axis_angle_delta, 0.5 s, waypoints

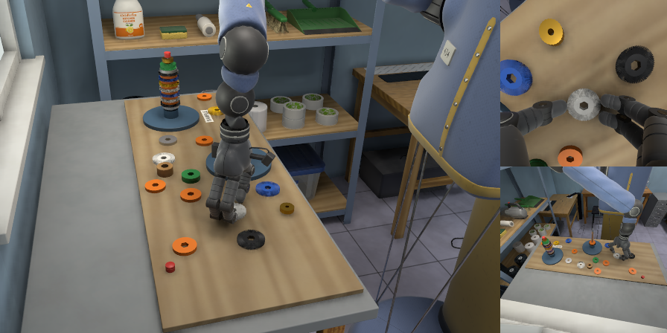R 646 76 24, 1 1 -100, 47 88 1, 51, tips 0 -38 162, 15 36 163, -15 36 163. Base. Camera 732 974 668, -11 -85 -51, -99 12 2

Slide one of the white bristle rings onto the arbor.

position: 0.0 0.0 -0.6; rotation: 0.24 -0.97 0.10 0.1; gripper: 4.7; thumb: 0.0 0.1 0.1; index: 0.0 -0.5 -0.3; middle: 0.0 -0.5 -0.3
base: 0.0 0.0 0.0
